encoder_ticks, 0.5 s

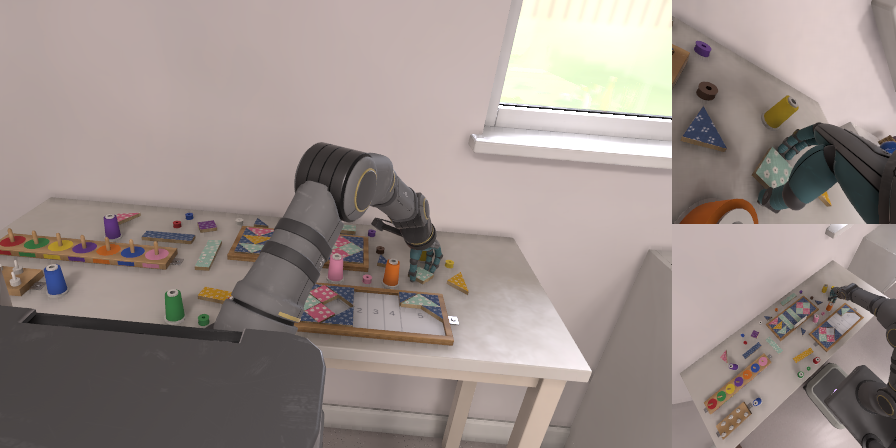R joints 27 41 -1 82 -22 22 32, 566 -285 15, 0 0 -100, 74 -68 0, 50, tips 12 8 104, 20 70 106, 5 70 105. Torso joints 452. Base. Camera -311 -109 567, 89 2 -46, 6 -100 7
2359,2520,2035,2984,1802,2294,2416,50,12,8,104,20,70,106,5,70,105,452,0,0,2048

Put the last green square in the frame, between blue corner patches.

2358,2520,2035,2984,1802,2294,2417,35,13,14,104,20,61,106,5,64,105,452,0,0,2048
